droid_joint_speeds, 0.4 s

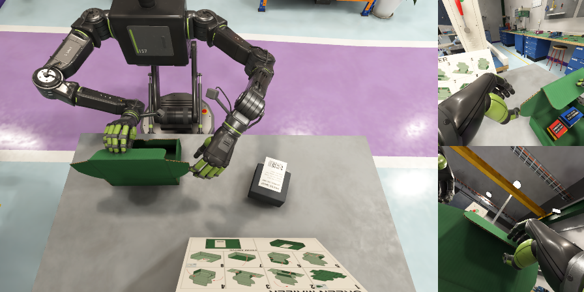R joints 89 22 -107 104 -33 -91 110, 605 -22 983, 98 3 -17, 17 -1 98, 36, tips 15 24 124, 23 73 124, 4 77 125, -12 73 122, -28 72 109. L joints 94 42 -68 62 105 -60 17, 657 201 1020, 4 -61 -80, -97 17 -17, 33, tips 15 -23 124, 21 -70 125, 4 -71 125, -13 -71 121, -27 -73 109. Torso joints 254. Base. Camera 939 256 1657, -46 2 -89, 1 100 2

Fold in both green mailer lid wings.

[0.12, 0.07, 0.19, 0.18, 0.72, 0.18, -0.23, 0.44, 0.000, -0.018, 0.000, -0.004, 0.022, 0.003, 0.000, 0.020, -0.001, 0.001, 0.017, 0.001, 0.000, 0.020, 0.000, 0.04, 0.00, -0.05, -0.02, 0.04, 0.00, -0.01, 0.66, 0.000, 0.000, 0.000, 0.000, 0.000, 0.000, 0.000, 0.000, 0.000, 0.000, 0.000, 0.000, 0.000, 0.000, 0.000, -0.010, 0.000, 0.000, 0.000]
